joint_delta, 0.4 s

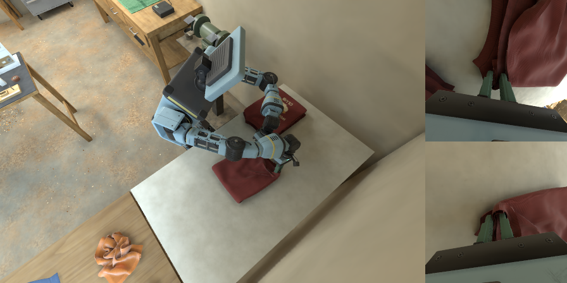R joints 121 0 -109 45 -95 97 -109, 643 -136 39, -2 -46 -89, -46 -79 41, 16. L joints 107 16 -82 90 93 -79 42, 473 -35 39, -19 -32 -93, -46 -81 37, 16. Torso joints 359. Base. Camera 578 -654 1215, -27 40 -88, 89 45 -7

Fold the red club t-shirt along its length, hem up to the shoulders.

R504509512514502481511500 L507503497501497489495500 B500500500
